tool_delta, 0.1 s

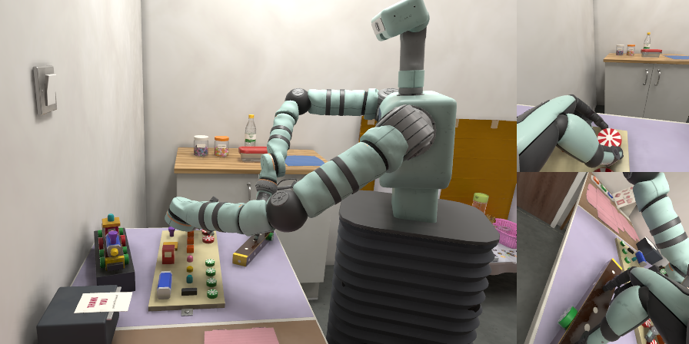R 35 478 1061, 0 100 0, -38 0 -93, 57, tips 13 -10 103, 13 82 106, 6 36 62. L -128 492 1085, 53 71 46, 63 3 -78, 18, tips 13 -16 105, 12 -57 105, 6 -37 58. Base. Camera 517, 1 27 96, 100 -5 0

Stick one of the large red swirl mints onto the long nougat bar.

R499498506503500500485t500500500i500491501m500501499 L502496497500500500484t500493499i501503500m500500499 B500500500
